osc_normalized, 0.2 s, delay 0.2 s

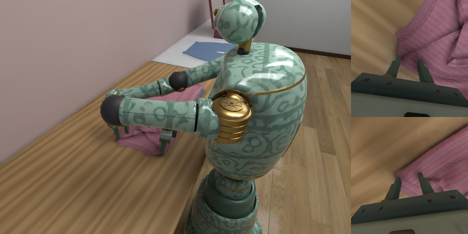R 564 68 27, -1 0 -100, -36 -93 0, 45. L 344 73 30, 20 6 -98, 29 -96 0, 44. Base. Camera 57 703 725, 27 -75 -61, -94 -35 2

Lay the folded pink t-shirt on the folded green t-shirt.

[0.012, -0.012, -0.017, 0.000, 0.000, 0.000, 0.18, 0.003, 0.003, -0.017, 0.000, 0.000, 0.000, 0.20, 0.000, 0.000, 0.000]
